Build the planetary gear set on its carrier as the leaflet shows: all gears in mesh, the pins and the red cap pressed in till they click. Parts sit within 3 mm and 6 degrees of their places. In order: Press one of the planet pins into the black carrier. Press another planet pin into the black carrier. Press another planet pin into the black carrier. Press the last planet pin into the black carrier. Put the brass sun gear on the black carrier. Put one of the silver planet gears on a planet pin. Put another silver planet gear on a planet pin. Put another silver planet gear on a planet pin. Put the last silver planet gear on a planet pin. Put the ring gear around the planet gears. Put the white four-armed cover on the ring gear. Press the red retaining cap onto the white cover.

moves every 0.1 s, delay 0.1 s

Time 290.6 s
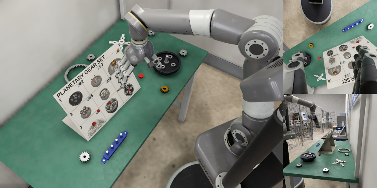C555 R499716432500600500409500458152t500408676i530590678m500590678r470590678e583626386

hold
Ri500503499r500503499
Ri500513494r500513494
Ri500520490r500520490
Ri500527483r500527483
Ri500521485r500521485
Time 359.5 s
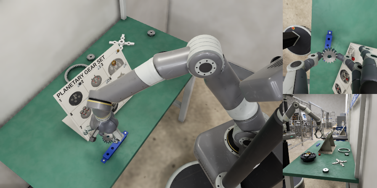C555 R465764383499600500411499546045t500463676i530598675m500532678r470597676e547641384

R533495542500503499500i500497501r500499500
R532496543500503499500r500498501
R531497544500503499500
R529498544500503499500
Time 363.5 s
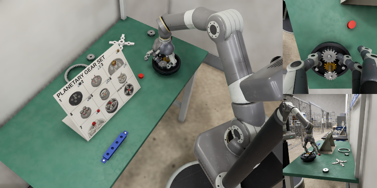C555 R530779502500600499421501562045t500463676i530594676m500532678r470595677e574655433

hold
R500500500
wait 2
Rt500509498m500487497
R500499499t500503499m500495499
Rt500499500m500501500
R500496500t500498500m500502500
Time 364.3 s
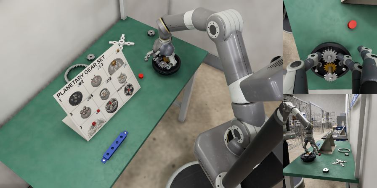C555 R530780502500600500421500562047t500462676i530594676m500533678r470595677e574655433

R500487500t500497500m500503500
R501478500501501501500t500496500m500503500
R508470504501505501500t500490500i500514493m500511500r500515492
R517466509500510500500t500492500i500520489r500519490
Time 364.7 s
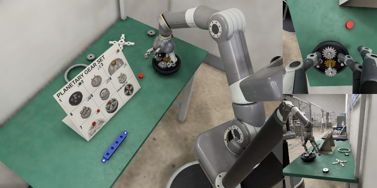C555 R530773502499600501422499563054t500459676i530595676m500536678r470595676e575652431

R527473516499514500500i500522486r500518489
R533485520499517500500i500516489r500513491
R536495522499518500500i500511492r500510492
R537499522500518500500i500506495m500501500r500509493
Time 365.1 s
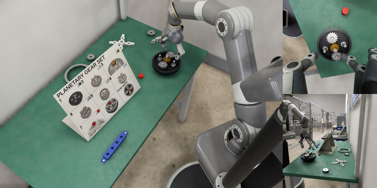C555 R543763509499600500438499579069t500452676i530620661m500545678r470617663e580649429

R538501521500518499500
R538503521500517499500i500502498r500503497
R537505522500517500500i500504497r500502498
R537505522500518500500
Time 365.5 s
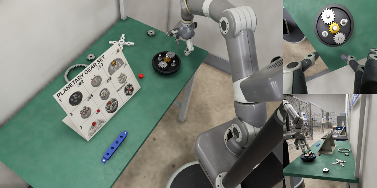C555 R559764519500600500462500592070t500452676i530622660m500546678r470622659e584651433

R537507521500518500500i500502498r500504496
R536509521501517500500
R534512520501516500500
R530514518500514500500
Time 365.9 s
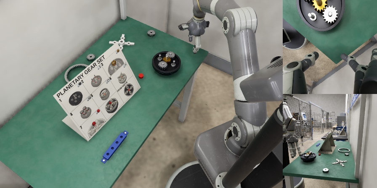C555 R575767528500600500488500599070t500452676i530625657m500546678r470622659e588656439

R520516511500508500500
R510515506501503500500
R503508502
hold
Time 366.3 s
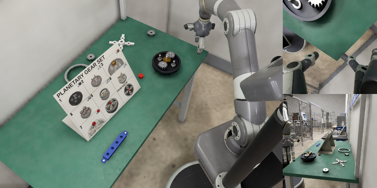C555 R583774533499600500499500600070t500452676i530625657m500546678r470622659e591662444

hold
R500500500
hold
B503500502
B512500508
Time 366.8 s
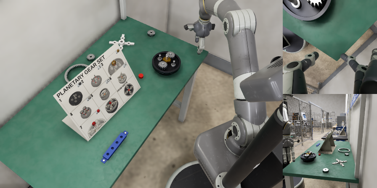C555 R583774533500600500499500600070t500452676i530625657m500546678r470622659e591662444

B525500517
B538501526
R498501501 B548501533
B555502536
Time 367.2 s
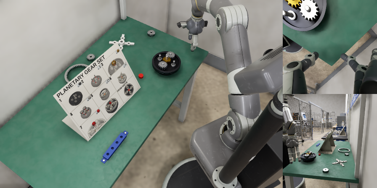C555 R570774540499600501494499600070t500452676i530625657m500546678r470622659e582662452

B559502540
B561502541
R499500500 B559502539
B555502537
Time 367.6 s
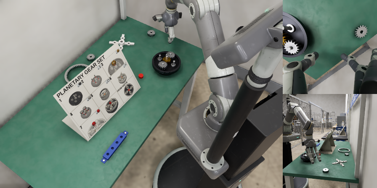C555 R536774557499600500482500598070t500452676i530625657m500546678r470622659e559662470

B547502531
B537501524
R502499499 B524501515
R503499500 B511500507
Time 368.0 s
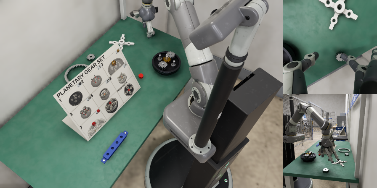C555 R506774567500600500473500596070t500452676i530625657m500546678r470622659e537662484

hold
hold
hold
hold
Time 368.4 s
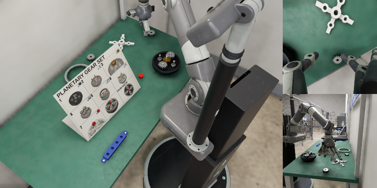C555 R503774569500600500472500596070t500452676i530625657m500546678r470622659e535662485

R506502506500503500500
R512504513500506499500
R518508520499510500500
R520510523500514500500
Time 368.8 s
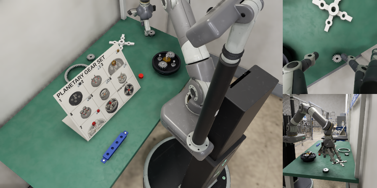C555 R505774572500600500476500597070t500452676i530625657m500546678r470622659e535664487

R521511524500515500500
R519512521500513500500
R514513515501509500500
R508511509501505500500
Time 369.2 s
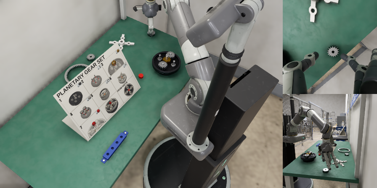C555 R514779581500600499497501600070t500452676i530625657m500546678r470622659e537673494

hold
hold
R500499500
R500500500
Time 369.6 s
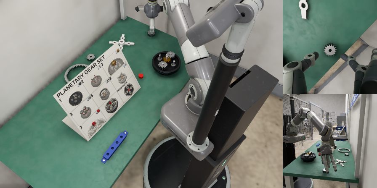C555 R516782584500600500501500600070t500452676i530625657m500546678r470622659e538675495

R500501500t500504500m500496500r500503498
R499507501t500505500m500495500
R499513502t500505500m500495500
R499519502t500505500m500495500
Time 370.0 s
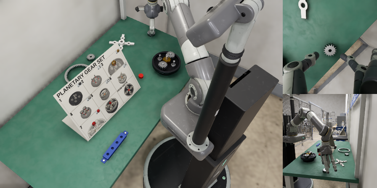C555 R516783584500600500501500600065t500454676i530625657m500543678r470623658e537676496

R499521501t500505500m500495500
R500517500t500505500m500495500
R500512500t500505500m500495500
R500506500t500505500m500495500
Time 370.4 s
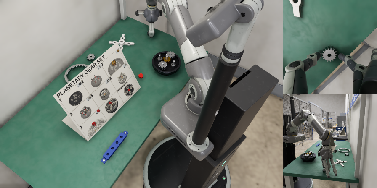C555 R516792585500600500501500600054t500460676i530625657m500537678r470624657e537681498

R500502500500500501500t500499500m500494500
Rt500499500m500499500
Rt500504499i500498502m500493498r500498501
Rt500510498i500493506m500487496r500493506
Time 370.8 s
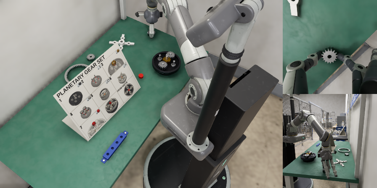C555 R516793585499600500501500600049t500461676i530625657m500534679r470625657e537682498

Rt500514497i500493506m500482495r500492506
Ri500492506r500492506
Ri500492506m500482495r500492506
R500498500i500492506r500492505
